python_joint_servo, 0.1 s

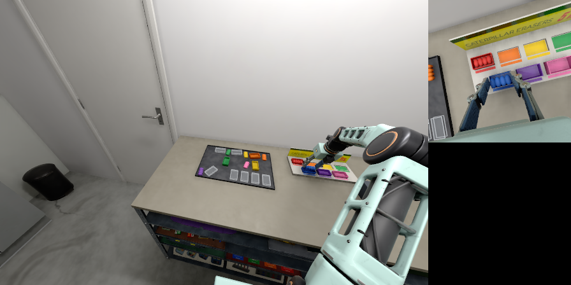R joints 38 54 18 68 -8 42 -24, 679 -292 71, 34 0 -94, 0 -100 0, 56. Torso joints 366. Base. Camera 6 151 667, 79 15 -60, 18 -98 0
arm.servo_j([0.660, 0.941, 0.321, 1.181, -0.136, 0.740, -0.416])
arm.gripper.move(0.056)
torso.move(0.366)
base.move(0.000, 0.000, 0.000)

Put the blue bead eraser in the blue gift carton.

arm.servo_j([0.659, 0.948, 0.318, 1.184, -0.139, 0.727, -0.417])
arm.gripper.move(0.053)
